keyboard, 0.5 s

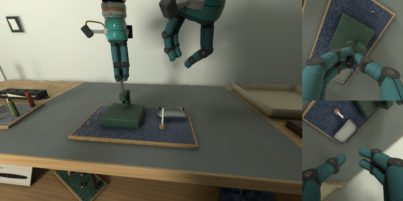R 74 36 325, -4 87 50, -68 -39 62, 22, tips 0 -21 146, 12 19 147, -12 19 147. L -92 96 389, 0 100 0, -33 0 94, 2, tips 0 10 145, 12 -9 146, -12 -10 146. Base. Head 8 25. Camera 1056, 0 42 91, 100 0 0

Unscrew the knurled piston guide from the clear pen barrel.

L> a2 r3 s2 q62 x2
